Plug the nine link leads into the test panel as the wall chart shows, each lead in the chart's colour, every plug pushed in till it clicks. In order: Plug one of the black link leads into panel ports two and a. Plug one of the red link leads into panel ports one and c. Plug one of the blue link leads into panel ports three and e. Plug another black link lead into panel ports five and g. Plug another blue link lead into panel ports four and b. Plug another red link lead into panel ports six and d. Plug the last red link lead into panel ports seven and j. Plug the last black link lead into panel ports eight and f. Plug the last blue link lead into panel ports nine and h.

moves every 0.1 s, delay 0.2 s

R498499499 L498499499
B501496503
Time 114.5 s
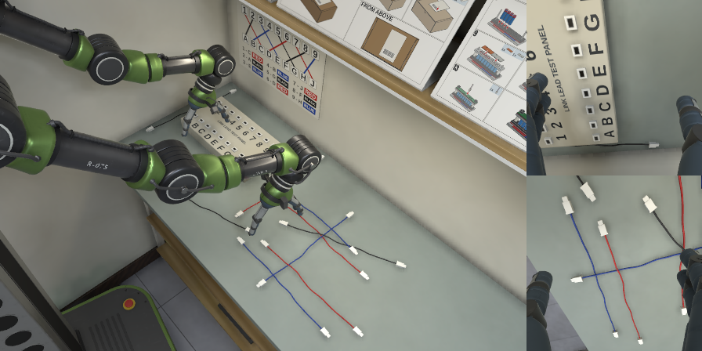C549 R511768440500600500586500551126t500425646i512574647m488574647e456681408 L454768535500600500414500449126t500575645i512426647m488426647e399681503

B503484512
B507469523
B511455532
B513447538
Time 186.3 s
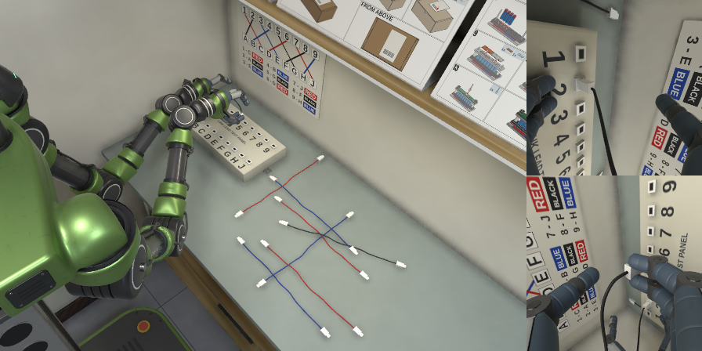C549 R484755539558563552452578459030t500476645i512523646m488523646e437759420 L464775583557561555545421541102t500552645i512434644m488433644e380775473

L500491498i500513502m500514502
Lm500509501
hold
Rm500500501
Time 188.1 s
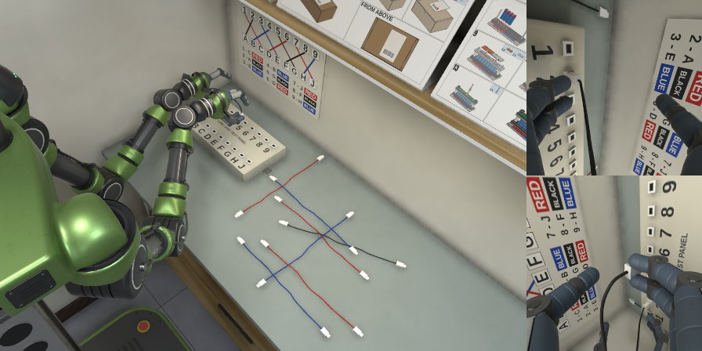C549 R484755539558563552452578460030t500476645i512523646m488523647e437759420 L464770582557561555545421541087t500552645i512449647m488449646e380774474

R504504489501502500500i500500501 L482488496502498500500
R505508483502503500500 L472475489505498499500
R505512478503503500500 L467460478508499498500
R501515479503503500500m500500501 L472447466510502497500
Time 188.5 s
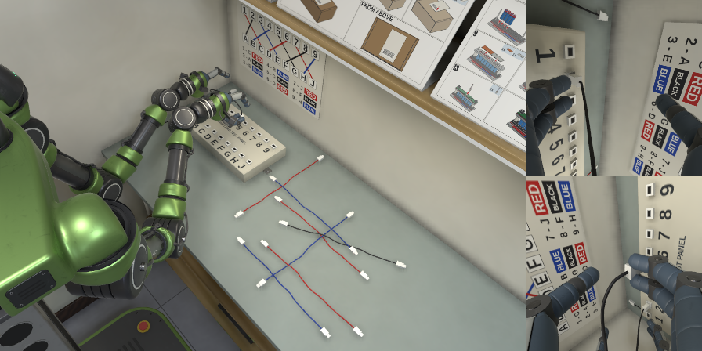C549 R485756537559563552452578460030t500476645i512523647m488523646e437760419 L461768582556560557545420541087t500552645i512449647m488449646e380775473

R498515484503503500500 L482441456511505497500
R493515491 L495440450511507497500
R490514497502501500500i500500499m500499500 L504442446511509497500
R486513502 L510444444510510497500
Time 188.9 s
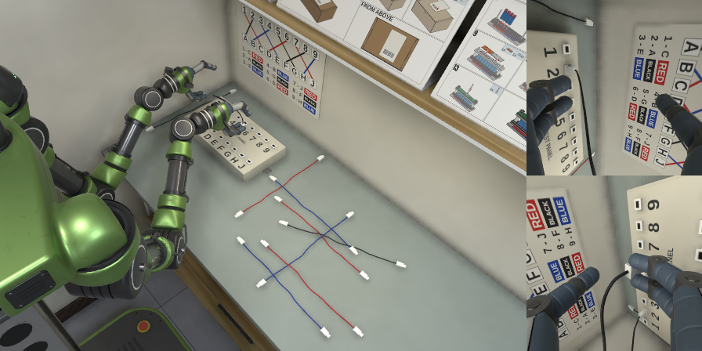C549 R485760531560561552450579465030t500476645i512523647m488524647e437764414 L453752571559552561543415531087t500552645i512449647m488449646e375778467

R484512506 L513446442510511497500
R482510509500499500500m500499500 L515448440510511496500
R480510512499499499500i500499500 L517450439510512496500
R478510515498498499500 L518452438509512495500
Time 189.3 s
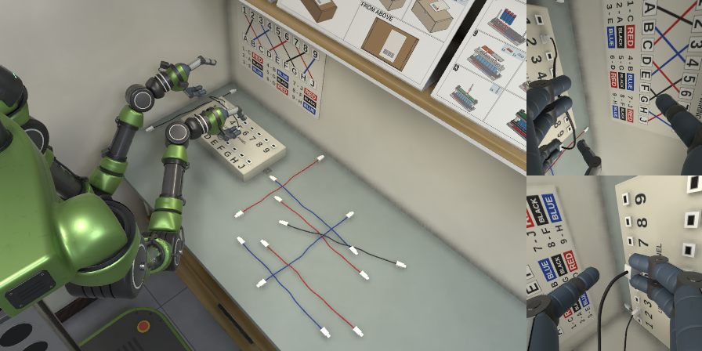C549 R481765532561560552450580466030t500476645i512523647m488523647e435765413 L457734554567543560543411516087t500552645i512449647m488449646e374779462

R476511518497497500500 L519454437509513495500
R476510519497497500500 L517458441508512495500
R478508518497497500500 L515465449507511496500
R484505513 L510475463505508497500
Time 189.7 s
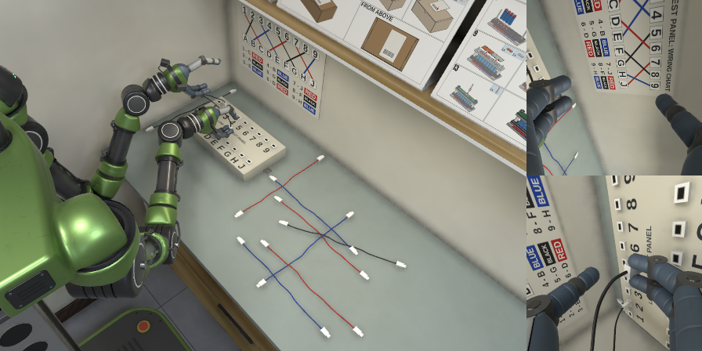C549 R474769538560561552452579463029t500476645i512522647m488522647e433763416 L463718534577534555539408501087t500552645i512449647m488449646e375780460

R490502507 L506486478
R496500502499499500500m500501500
hold
Ri500501500
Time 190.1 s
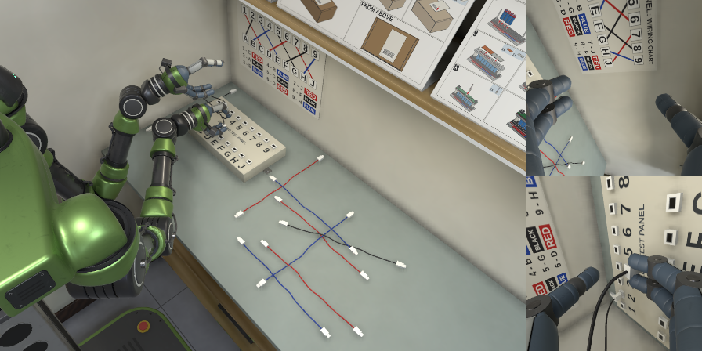C549 R469771542559562552453578460029t500476645i512522647m488522647e430759420 L466710523582528550536407493087t500552645i512449647m488449646e377779459

L500499498
hold
hold
hold
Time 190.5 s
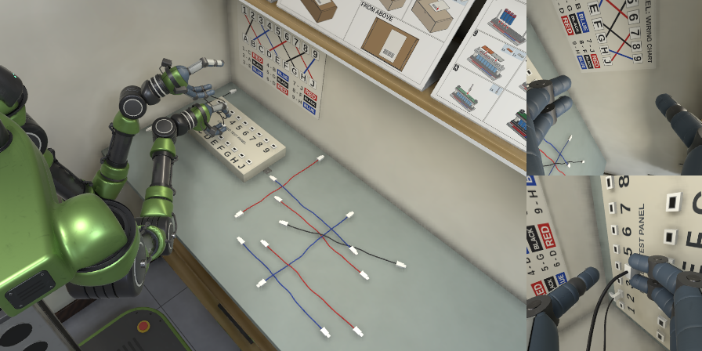C549 R469771542559562552453578459030t500476645i512523647m488523647e430759420 L466710522582528550536407493087t500552645i512449647m488449646e377779459

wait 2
B500503500
Ri500500499 B498513500
B496527500
B495540500
Ri500499500 B494550501
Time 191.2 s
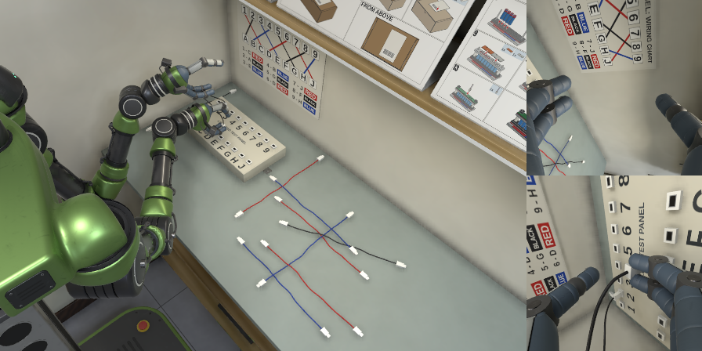C549 R468771543558563552453578459030t500476645i512523647m488523647e429759421 L466710523582528550536407493087t500552645i512449647m488449646e376779460

B493556501
B492558501
B493554500
B494547500
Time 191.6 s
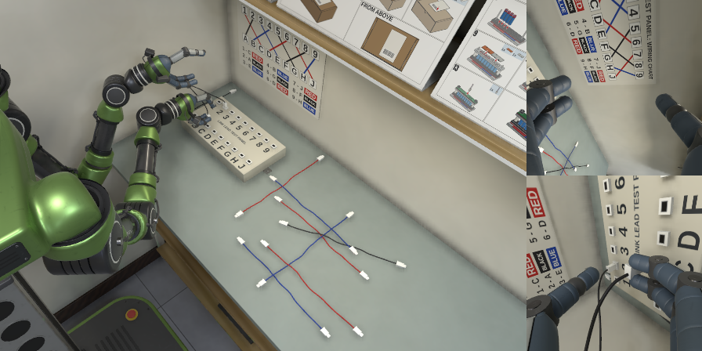C549 R452771556558562552453578459030t500476645i512523646m488523647e414759434 L450710536582528550536407493087t500552645i512449647m488449646e361779473

B495537500
B497524501
B499510500
hold
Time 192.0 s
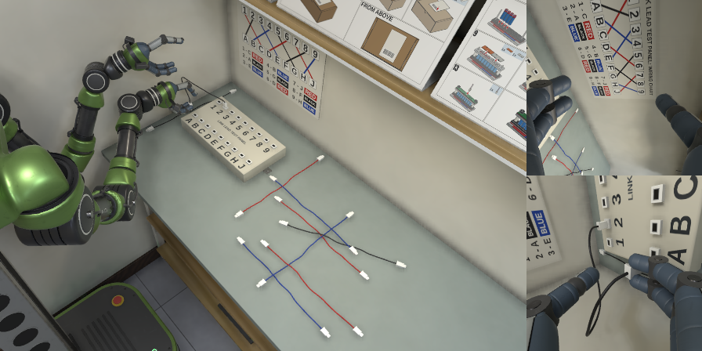C549 R437771570559562552453578459030t500476645i512523646m488523647e399759447 L434710550582528550536407493087t500552645i512449647m488449646e346779486

Ri500499500
R500498498
hold
hold
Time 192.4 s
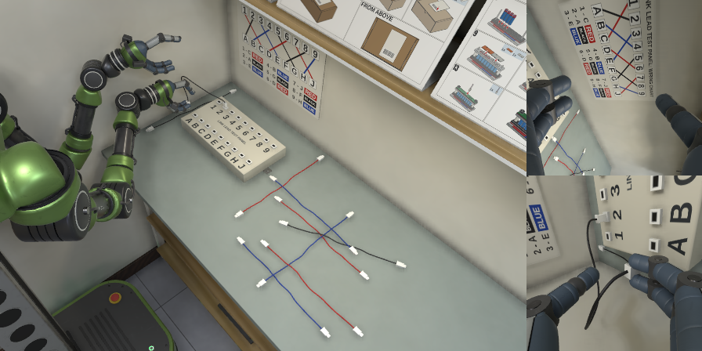C549 R436771571558563552453578459030t500476645i512523646m488523647e397760449 L434710551582528550536407493087t500552645i512449647m488449646e344779488

hold
hold
Rm500499500
hold
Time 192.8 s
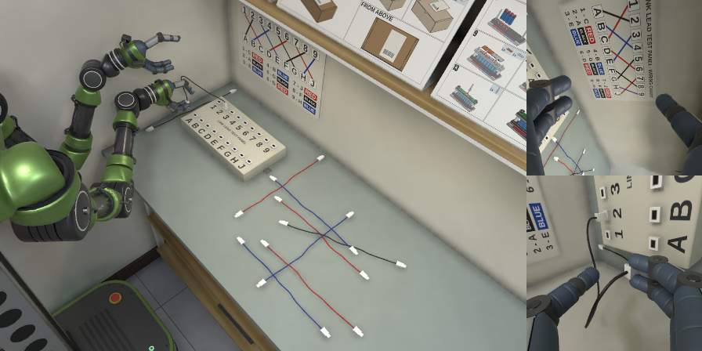C549 R435771572559562552453578459030t500476645i512523647m488523647e397759449 L432710552582528550536407493087t500552645i512449647m488449646e344779488

hold
hold
R501502499501498499500t500496500i500505500m500505500
R503505498501496498500t500495500i500506500m500507500
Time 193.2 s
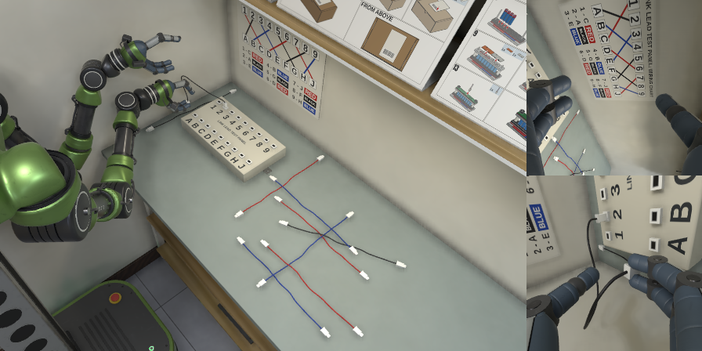C549 R435771571559562552453578459029t500476645i512522646m488522647e397759449 L433710551582528550536407493087t500552645i512449647m488449646e344779488

R505507498501495497500i500507500m500507500
R505507498502494497500i500505500m500505500
R505507499502494497500m500503500
R504508499502494497500
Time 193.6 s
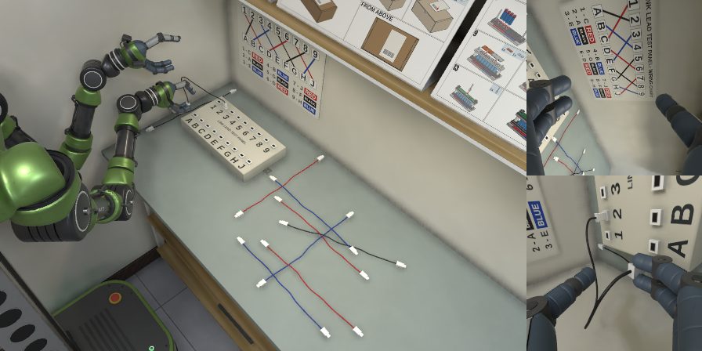C549 R436772571558561554455579458039t500472645i512528647m488528647e398761448 L433710552582528550536407493087t500552645i512449647m488449646e344779488

R503505499
hold
Ri500499500m500499500
hold
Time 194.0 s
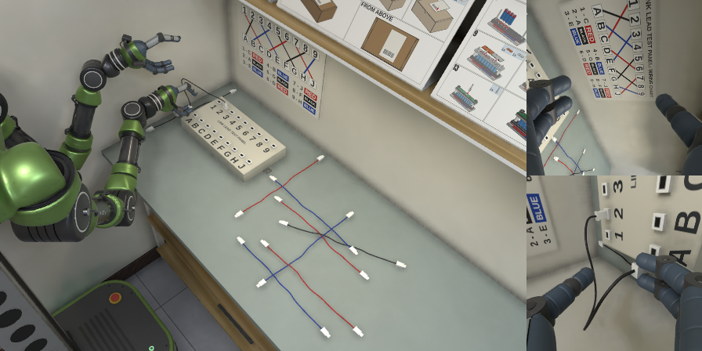C549 R438775572556558559461581457042t500471645i512530647m488530647e399763445 L433710552582528550536407493087t500552645i512449647m488449646e344779488

Ri500498500m500498500
Ri500498500
R503500501499501499500i500498500m500498500
R508503506498502498500
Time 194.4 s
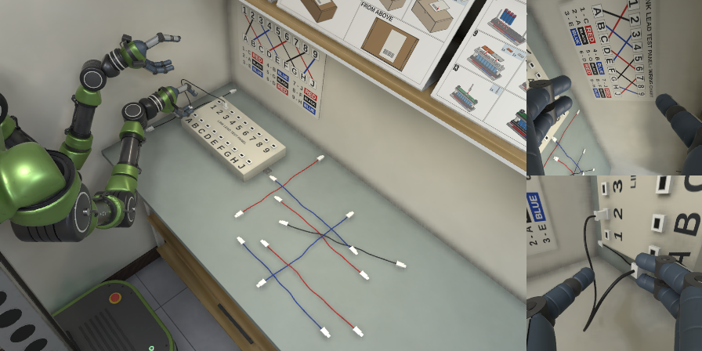C549 R438775572556558559461581457041t500471645i512530647m488530647e399763445 L433710552582528550536407493087t500552645i512449647m488449646e344779488

R510505507
R507508505i500499500m500499500
R503507502499501500500
R501505500
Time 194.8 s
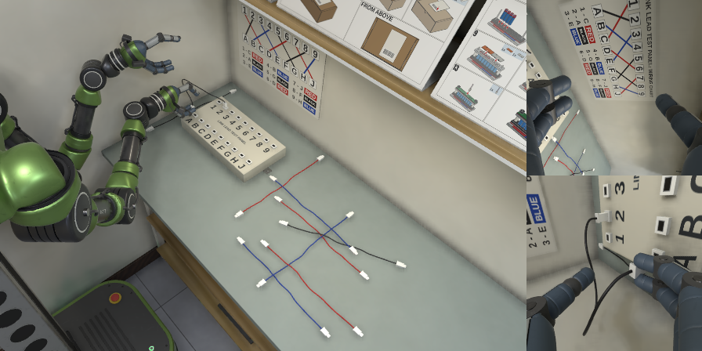C549 R439776573558558557462581456040t500471645i512528647m488528647e400761447 L433710551582528550536407493087t500552645i512449647m488449646e344779488

R500502499
hold
hold
hold
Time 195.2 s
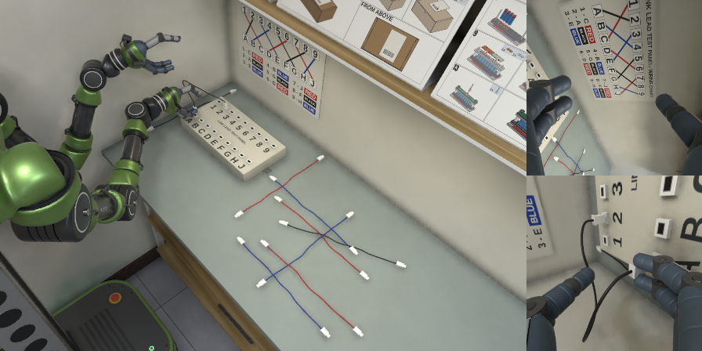C549 R440778574558559556461581456039t500471645i512527647m488527647e400760448 L433710551582528550536407493087t500552645i512449647m488449646e344779488

R499500497
R498501496
R498502496
hold
hold
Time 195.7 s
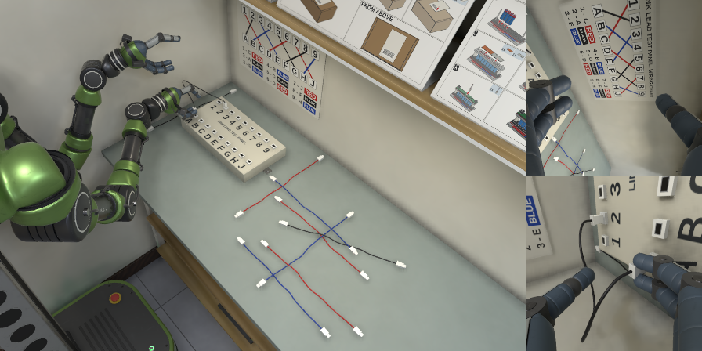C549 R440779574558559556461581456039t500471645i512527647m488527647e400761448 L433710552582528550536407493087t500552645i512449647m488449646e344779488

hold
Ri500501500m500501500
hold
hold
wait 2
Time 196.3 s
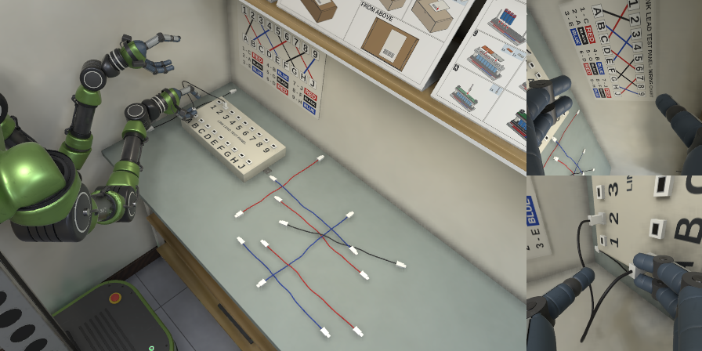C549 R440779573558559556461581456040t500471645i512528647m488528647e400761448 L433710552582528550536407493087t500552645i512449647m488449646e344779488

R500500499
R500501499
R500502499
R500503499
R500504498
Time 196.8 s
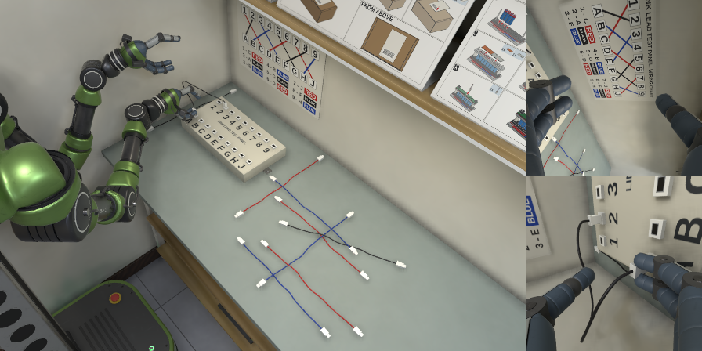C549 R440779573558559556461581456040t500471645i512528647m488528647e400761448 L433710552582528550536407493087t500552645i512449647m488449646e344779488

R499505498
hold
hold
Rm500502501
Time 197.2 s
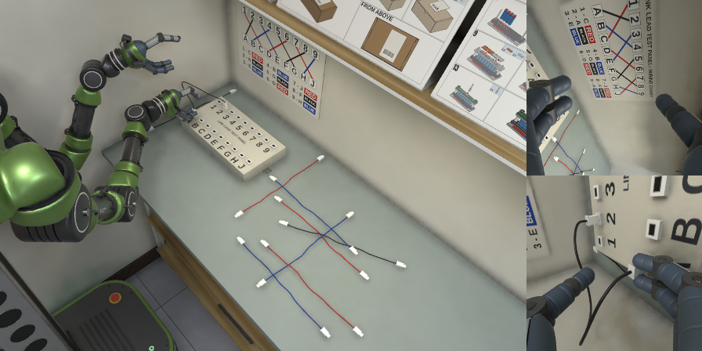C549 R440780573558558556461581456038t500471645i512526646m488527646e400761448 L433710551582528550536407493087t500552645i512449647m488449646e344779488

Ri500503501
Rm500503501
Ri500504501m500504501
Rt500518500
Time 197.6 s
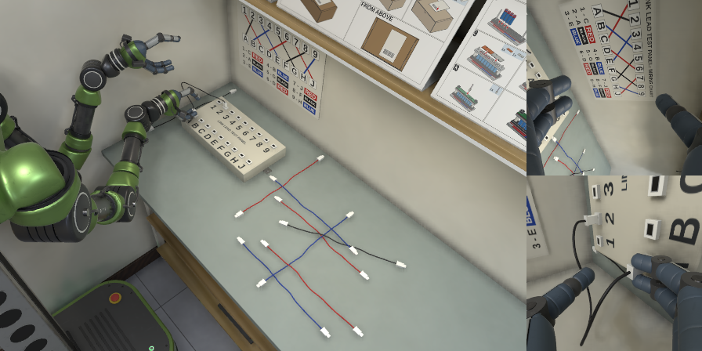C549 R440781573558559556461581456037t500471645i512525646m488526646e400761448 L433710551582528550536407493087t500552645i512449647m488449646e344779488

Rt500523496
Rt500524495
Rt500522492
hold
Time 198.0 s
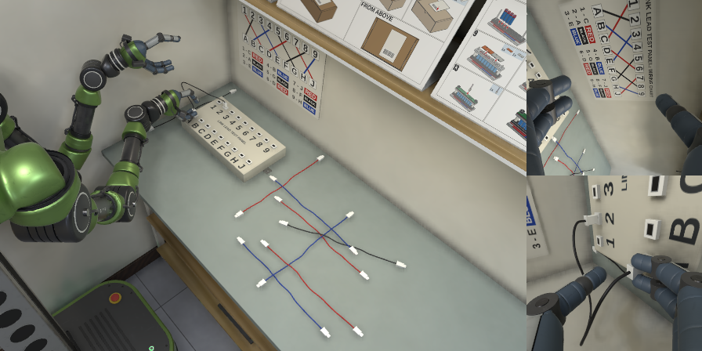C549 R440781573558559556461581456021t500488644i512525646m488526646e400761448 L433710551582528550536407493087t500552645i512449647m488449646e344779488

Rm500503501
hold
hold
hold
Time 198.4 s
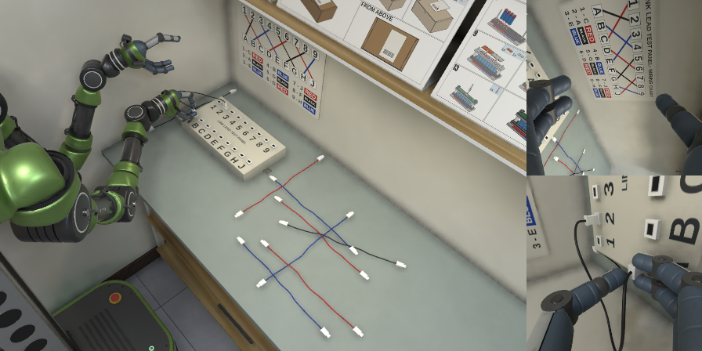C549 R440781573558559556461581456006t500503639i512526646m488527646e400761448 L433710551582528550536407493087t500552645i512449647m488449646e344779488

hold
R502504499
R504506499
R504509498
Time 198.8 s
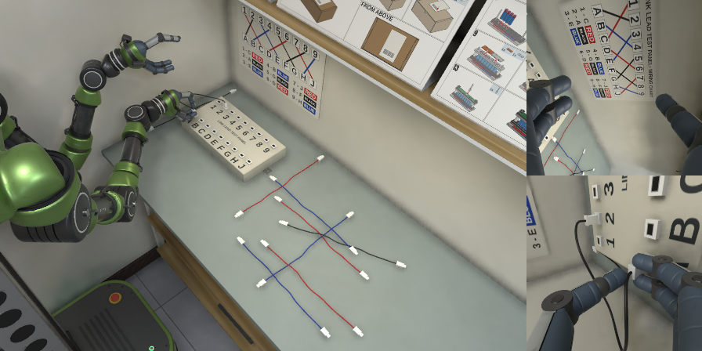C549 R440781573558559556461581456006t500503638i512526646m488527646e400761448 L433710551582528550536407493087t500552645i512449647m488449646e344779488

R504510498
R503512498
R503513498
R503512498500500499500
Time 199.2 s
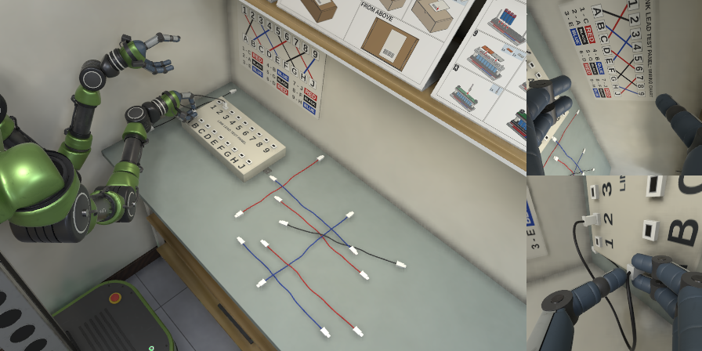C549 R440781573558559556461581456005t500503638i512526646m488525646e400761448 L433710551582528550536407493087t500552645i512449647m488449646e344779488

hold
R503508498
hold
hold
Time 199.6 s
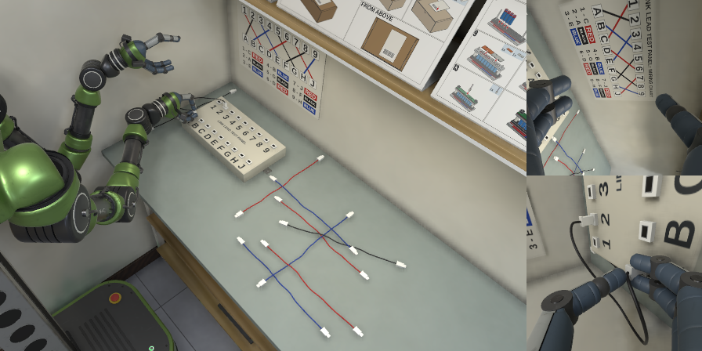C549 R440783573558558557462581456004t500503638i512524646m488524646e400761447 L433710551582528550536407493087t500552645i512449647m488449646e344779488

hold
hold
R503502498t500483506i500497501m500498501
R503498498t500458507i500506501m500507501
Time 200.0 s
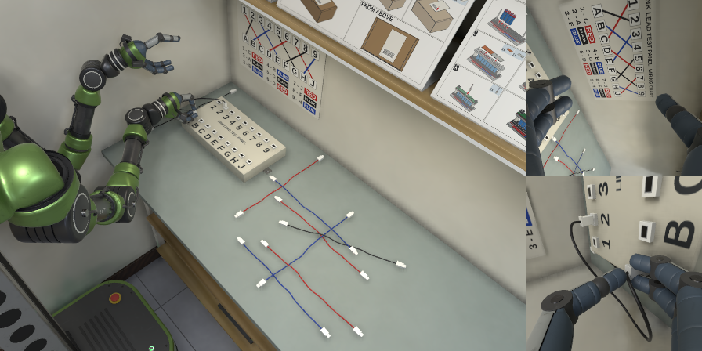C549 R440783573558558557462581456003t500503638i512524646m488523646e400761448 L433710551582528550536407493087t500552645i512449647m488449646e344779488

R502497498t500445504i500518501m500518501
R502495497t500456500i500531500m500532500
R500497495t500476499i500537498m500538498
R499498494t500493500i500534497m500535497
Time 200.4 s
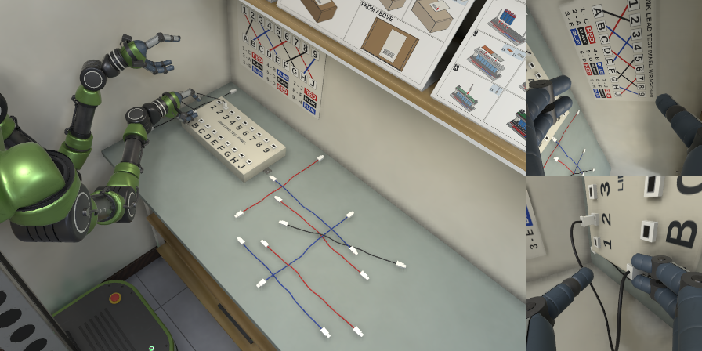C549 R440782573558558557462581456050t500461646i512528646m488528646e400761447 L433710552582528550536407493087t500552645i512449647m488449646e344779488

R498501494t500500501i500530496m500531496
R497501495i500517498m500520498
R496500495m500517498
R496497495i500512499
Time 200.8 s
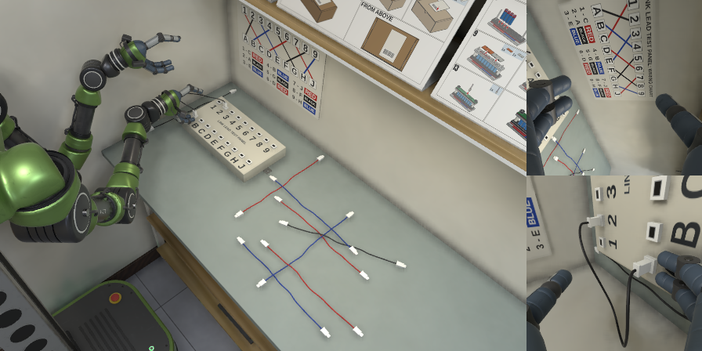C549 R440780572559558557462582457087t500447645i512552646m488551646e400762447 L433710551582528550536407493087t500552645i512449647m488449646e344779488

R496489495i500510499
R496482495
R497476496i500504500m500508499
R499473497i500493501m500496501
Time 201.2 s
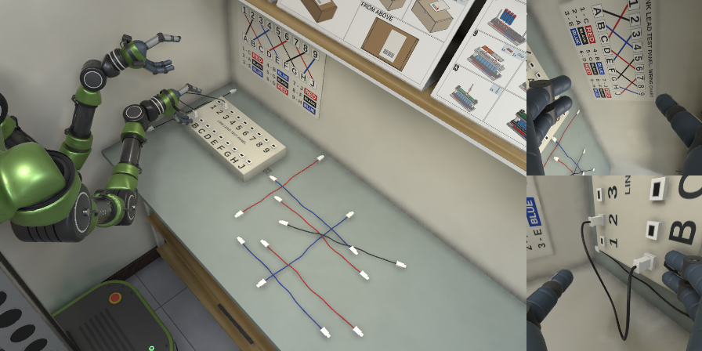C549 R439778571559558556462581456095t500448645i512561645m488560645e399762446 L433710552582528550536407493087t500552645i512449647m488449646e344779488

R500479498i500489501m500488502
Ri500489501m500487502
Rm500490501
hold
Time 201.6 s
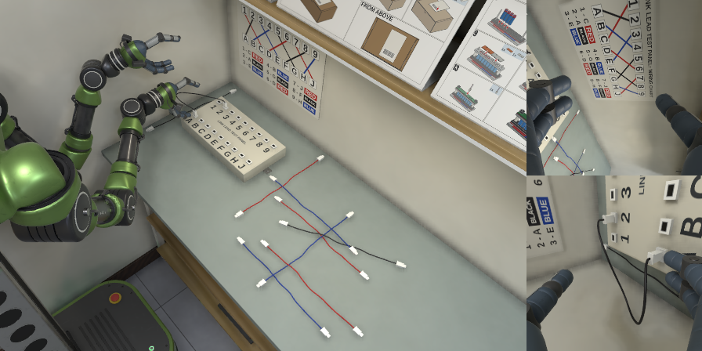C549 R438770571559558556462581456092t500448645i512555646m488558646e399763446 L433710551582528550536407493087t500552645i512449647m488449646e344779488

hold
hold
B500498500
B499492500
B498484500
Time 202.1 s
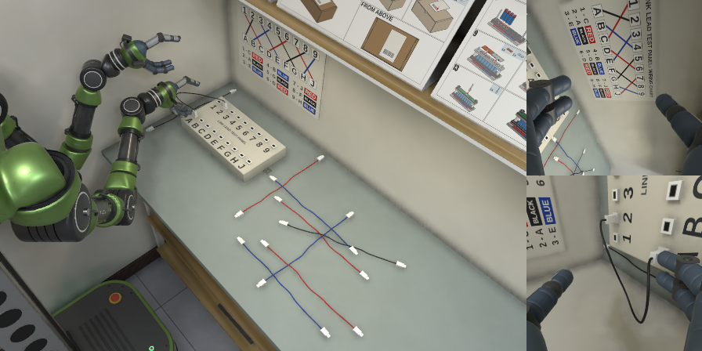C549 R438770571559558556462581456086t500448645i512551646m488551646e399762446 L433710552582528550536407493087t500552645i512449647m488449646e344779488

B496475500
B495466500
B494458500
B493451501
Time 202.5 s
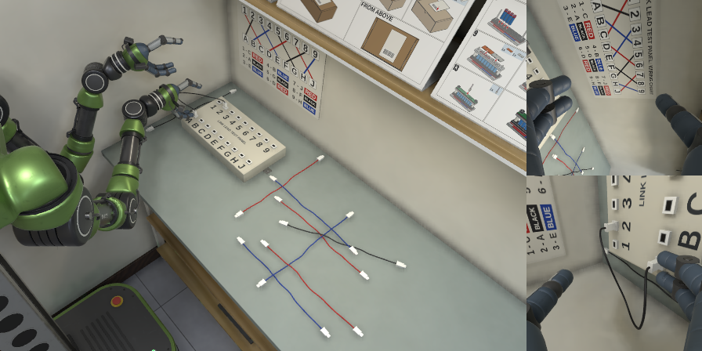C549 R441770567559558556462581456086t500448645i512551646m488551646e402763441 L436710547582528550536407493087t500552645i512449647m488449646e347779483

B492445501
B491440501
B490435500
B490431500
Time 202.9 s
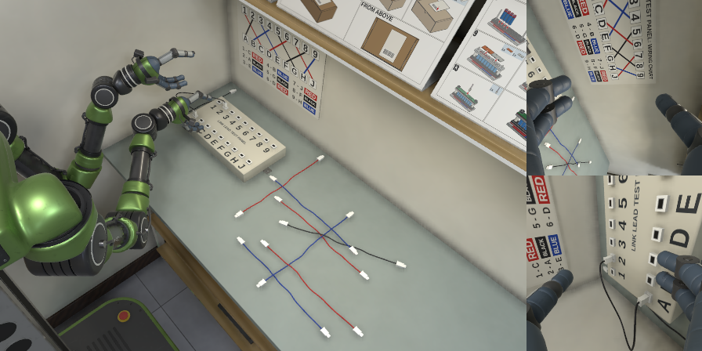C549 R452770550559558556462581456086t500448645i512551646m488551646e413763424 L447710530582528550536407493087t500552645i512449647m488449646e358779466

B490429500
B490428501
B489428501
B489428500
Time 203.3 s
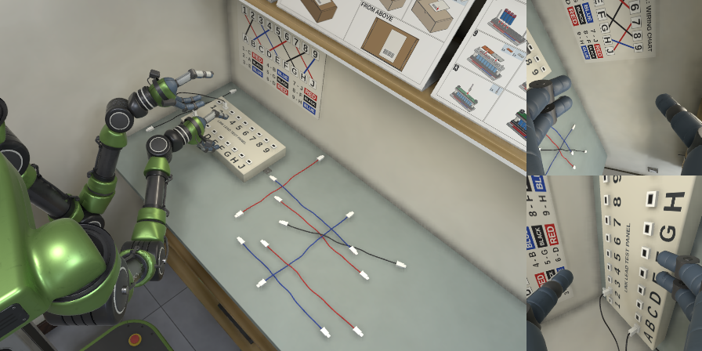C549 R468770526559558557462581456086t500448645i512551646m488551646e429762400 L462710506582528550536407493087t500552645i512449647m488449646e374779443

B490430500
B491433500
B491437501
B491442501
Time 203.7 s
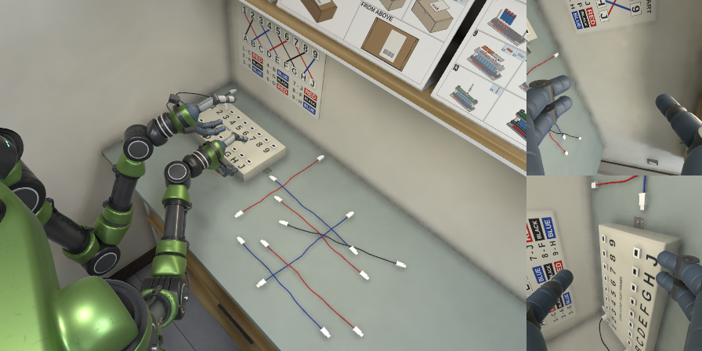C549 R484770501559558557462581456086t500448645i512551646m488551646e445762375 L479710481582528550536407493087t500552645i512449647m488449646e390779417

B492449501
B493456500
B495463500
B496470500
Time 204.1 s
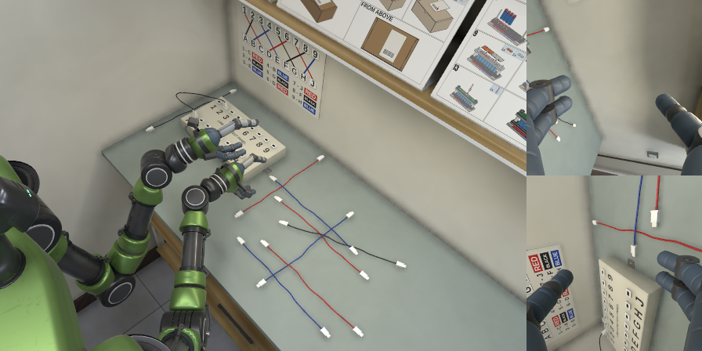C549 R498770480558558557462581456086t500448645i512551646m488551646e459762355 L492710460582528550536407493087t500552645i512449647m488449646e404779397

B497479500
B498488500
hold
hold
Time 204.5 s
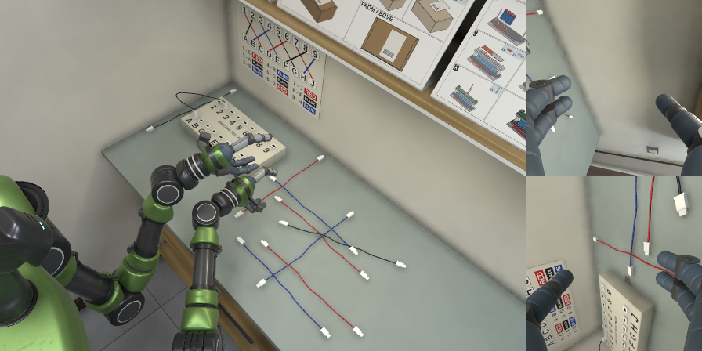C549 R505770469558558557462581456086t500448645i512551646m488551646e466762344 L500710449582528550536407493087t500552645i512449647m488449646e411779386

hold
hold
hold
hold
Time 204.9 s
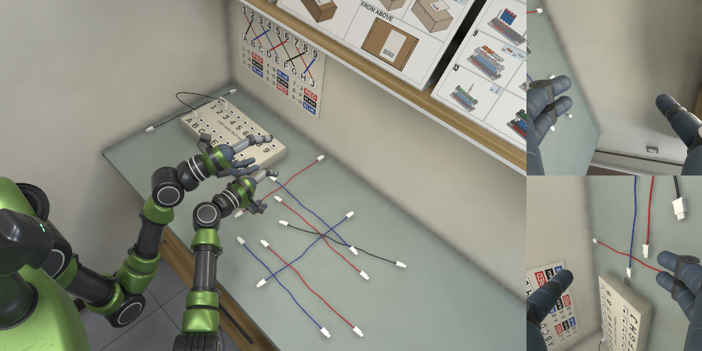C549 R505770469558558557462581455086t500448645i512551646m488551646e467762343 L499710449582528550536407493087t500552645i512449647m488449646e411779385

hold
hold
hold
hold
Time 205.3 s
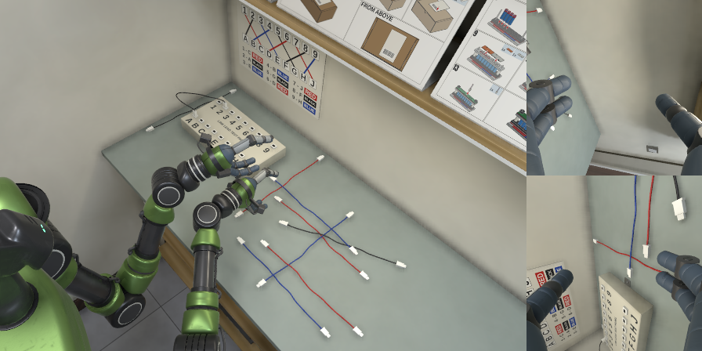C549 R505770468558558557462581456086t500448645i512551646m488551646e467762343 L500710449582528550536407493087t500552645i512449647m488449646e411779385

hold
R502493491506498501500t500498500i500502500m500502500 L499505501500500502500t500502500i500498500m500498500
R506487482513495502500t500490500i500510500m500510500 L498512504499500505500t500511500i500489500m500489500
R513480467521490503500t500482500i500518500m500518500 L498523507498500510500t500518500i500482500m500482500
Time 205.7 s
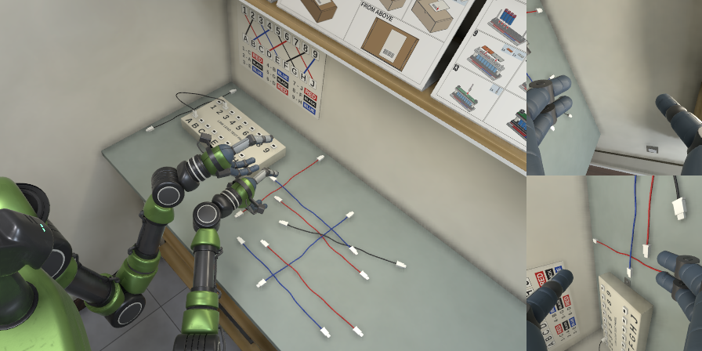C549 R505770468558558557462581456086t500448645i512551646m488551646e467762343 L500710449582528550536407493087t500552645i512449647m488449646e411779385

R521475454526485503500 L500531508498501513500t500515500m500485500
R529475443524482500500 L502538508498502517500
R533478437519480497500t500497500 L505543507499504519500
R535483436511480492500 L506544504499506520500
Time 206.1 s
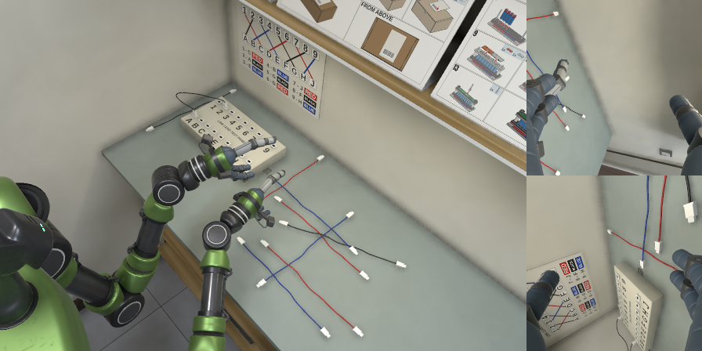C549 R509764459549545575464588470119t500431645i512567647m488567647e469771331 L499718452578538549546411495120t500569646i512432647m488432647e411779385

R535488437504481488500 L507544502499507520500
R536492439500482485500 L508543499499508520500
R536495441497484484500 L509542498499510520500
R536498442495485484500 L510541496499511520500
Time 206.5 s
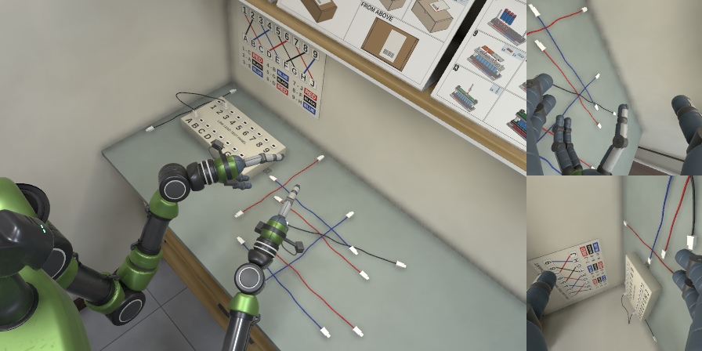C549 R521758439534532588477594475122t500430645i512569646m488569646e473780308 L501733453571555544564423492122t500570646i512431647m488431646e411779386

R535502443493486484500 L510540494499512520500
R534507446491486484500 L510540492499513520500
R534509448489486484500 L510540490499515519500
R533512451485486484500 L510540489498516519500
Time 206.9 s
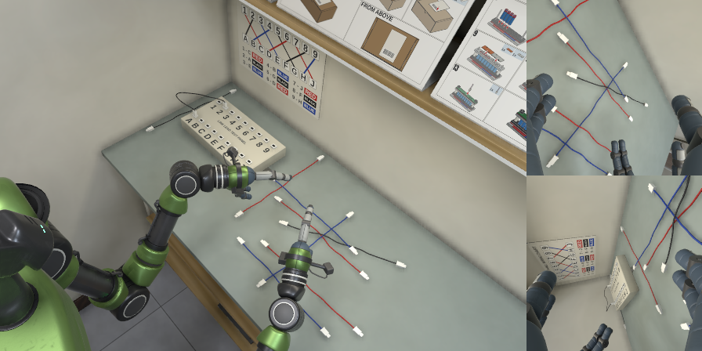C549 R533758421524532592499595467122t500430645i512569646m488569646e474782295 L504747452562570535578439484122t500570646i512431647m488431646e414778389

R532515453482486484500 L510539488498517519500
R530519457478486484500 L509539487497517519500
R529523460475485485500 L509538485497518518500
R527525464471484487500 L508538483496519518500
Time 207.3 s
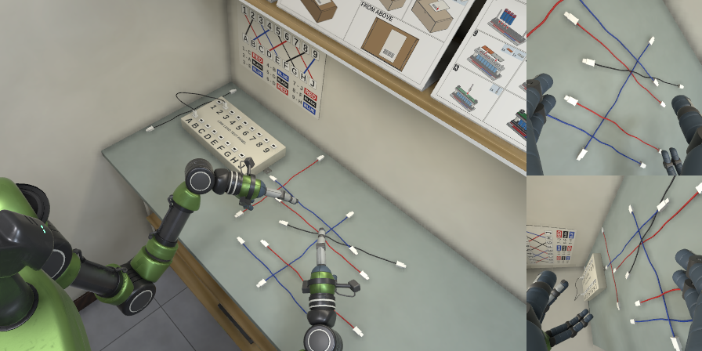C549 R543762405517543589522586455122t500430645i512569646m488569646e476782293 L508761448550583524585457471122t500570646i512431647m488431646e417776392

R525528467469484489500 L508536483496519517500
R521528472467484492500 L508534482496519516500
R517529476466485494500 L508531482495518515500
R513529482465485498500 L507529482495518514500
